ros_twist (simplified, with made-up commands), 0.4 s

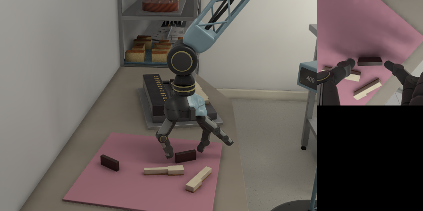R 650 -21 50, -4 0 -100, -99 11 4, 73, tips 0 -50 176, 30 125 157, 0 46 178, -30 124 157. Base. Camera 1117 880 610, -36 -85 -39, -92 39 0

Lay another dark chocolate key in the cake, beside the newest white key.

twist: {linear: {x: 0.000, y: -0.001, z: -0.007}, angular: {x: 0.00, y: 0.00, z: 0.00}}
gripper: {position: 0.065}
thumb: {thumb_x: 0.000, thumb_y: 0.019, thumb_z: 0.000}
index: {index_x: 0.000, index_y: 0.002, index_z: -0.002}
middle: {middle_x: 0.000, middle_y: -0.016, middle_z: 0.000}
ring: {ring_x: 0.000, ring_y: 0.006, ring_z: -0.004}
cmd_vel: {linear: {x: 0.000, y: 0.000}, angular: {z: 0.000}}
